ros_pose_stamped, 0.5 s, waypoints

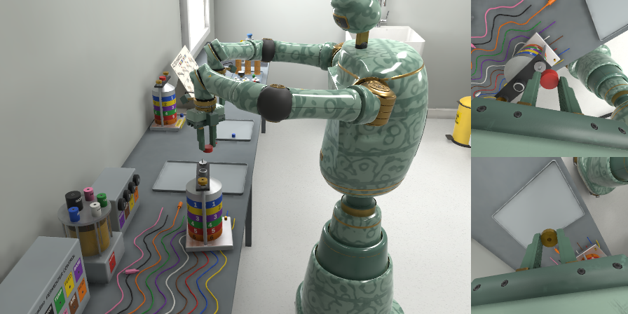R 523 -134 293, 0 1 -100, -90 44 0, 25. L 530 174 291, -1 2 -100, -76 -65 -1, 30. Base. Camera 373 1504 920, 5 -89 -45, -100 -5 -1
right_pose: {position: {x: 0.5231, y: -0.1336, z: 0.2932}, orientation: {x: -0.528, y: 0.849, z: 0.003, w: 0.002}}
right_gripper: {position: 0.0251}
left_pose: {position: {x: 0.5298, y: 0.1743, z: 0.2914}, orientation: {x: -0.908, y: 0.418, z: 0.008, w: 0.007}}
left_gripper: {position: 0.0300}
base: {forward: 0.0000, left: 0.0000, turn_left: 0.000}

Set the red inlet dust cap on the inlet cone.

right_pose: {position: {x: 0.5240, y: -0.1342, z: 0.2925}, orientation: {x: -0.528, y: 0.849, z: 0.004, w: 0.002}}
right_gripper: {position: 0.0005}
left_pose: {position: {x: 0.5309, y: 0.1737, z: 0.2911}, orientation: {x: -0.908, y: 0.418, z: 0.010, w: 0.009}}
left_gripper: {position: 0.0000}
base: {forward: 0.0100, left: 0.0570, turn_left: 0.190}
